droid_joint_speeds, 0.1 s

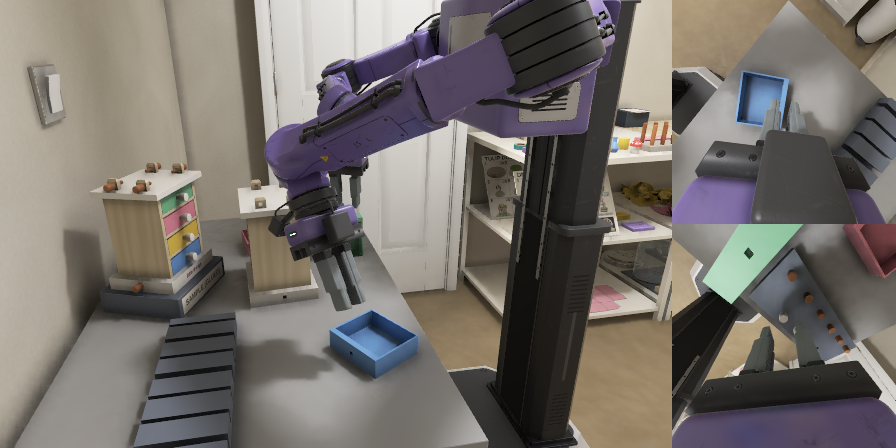R joints 69 28 88 113 33 117 -15, 363 -58 94, -7 -14 -99, 87 -48 1, 32. L joints 93 57 62 101 41 115 -51, 432 372 97, -26 43 -87, 85 52 0, 14. Torso joints 791. Base. Camera 520 936 428, -12 -92 -36, -99 14 -3

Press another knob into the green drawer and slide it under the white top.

[0.00, 0.00, 0.00, -0.01, 0.01, 0.00, 0.00, 0.66, 0.00, -0.01, 0.00, -0.01, 0.00, 0.00, 0.00, 0.85, 0.000, 0.000, 0.000, 0.00]
